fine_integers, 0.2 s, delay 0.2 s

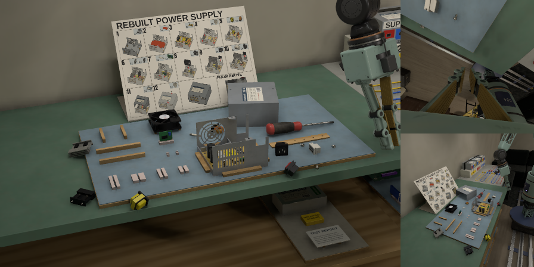R 493 305 74, -38 2 -92, -8 -100 1, 16. Base. Camera -223 1558 816, 67 -59 -46, -67 -74 -3
49339,30467,7411,-30710,1184,6090,1601,0,0,0

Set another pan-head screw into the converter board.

58538,33906,6538,-30899,4717,1691,1601,13,8,1
